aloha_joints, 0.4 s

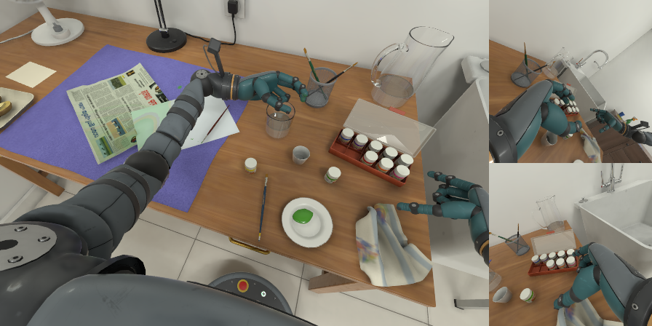R joints 55 96 -89 128 -12 -22 157, 421 -262 859, 43 64 -63, 84 -54 1, 71, tips 15 -12 123, 15 106 124, 6 44 74, -10 40 66, -21 39 60. L joints 43 18 -16 57 108 -76 5, 520 38 926, -42 -90 -9, -91 42 0, 46, tips 15 -16 125, 23 -77 126, 6 -78 126, -10 -40 66, -21 -40 60. Torso joints 655. Camera 119 21 1282, 50 17 -85, 32 -95 0
[0.749, 0.316, -0.275, 0.988, 1.889, -1.326, 0.082, 0.48, 0.015, -0.016, 0.125, 0.023, -0.077, 0.126, 0.006, -0.078, 0.126, -0.010, -0.040, 0.066, -0.021, -0.040, 0.060, 0.954, 1.668, -1.559, 2.226, -0.211, -0.377, 2.746, 0.74, 0.015, -0.012, 0.123, 0.015, 0.106, 0.124, 0.006, 0.044, 0.074, -0.010, 0.040, 0.066, -0.021, 0.039, 0.060, 0.655]

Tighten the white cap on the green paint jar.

[0.749, 0.316, -0.275, 0.989, 1.889, -1.326, 0.082, 0.48, 0.016, -0.016, 0.125, 0.023, -0.077, 0.126, 0.006, -0.078, 0.126, -0.010, -0.040, 0.065, -0.021, -0.039, 0.060, 0.916, 1.563, -1.483, 2.169, 0.132, -0.370, 2.336, 0.75, 0.015, -0.012, 0.123, 0.015, 0.106, 0.124, 0.006, 0.044, 0.074, -0.010, 0.040, 0.066, -0.021, 0.039, 0.060, 0.655]
